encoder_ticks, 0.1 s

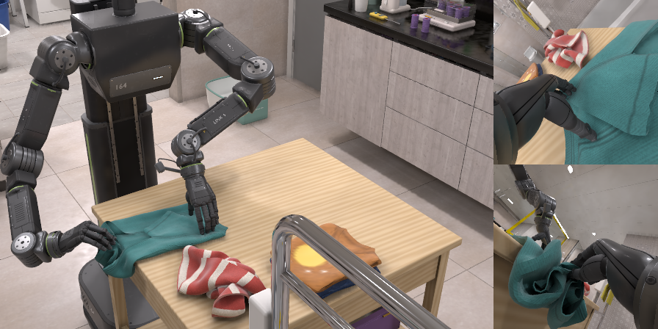R joints 6 32 -1 66 142 -74 -110, 492 -277 838, 51 76 -41, 23 34 91, 0, tips 13 36 105, 21 43 106, 4 45 106, -10 38 102, -23 40 91. L joints 78 12 -107 91 37 -65 89, 530 -53 834, 2 -1 -100, -99 15 -2, 80, tips 14 7 104, 18 -86 105, 4 -86 105, -11 -86 103, -23 -85 87. Torso joints 718. Base. Camera 1723 -669 1776, -73 47 -50, 54 84 -1
2114,2413,2041,2794,3663,1208,793,0,13,36,105,21,43,106,4,45,106,-10,38,102,-23,40,91,2939,2182,835,3080,2471,1303,3065,80,14,7,104,18,-86,105,4,-86,105,-11,-86,103,-23,-85,87,718,0,0,2048

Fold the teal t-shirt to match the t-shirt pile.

2114,2414,2041,2795,3663,1208,794,0,16,62,93,16,28,99,4,36,102,-10,38,102,-23,40,91,2938,2210,832,3103,2462,1304,3068,80,13,7,104,17,-85,105,3,-85,105,-11,-85,103,-24,-85,87,718,0,0,2048
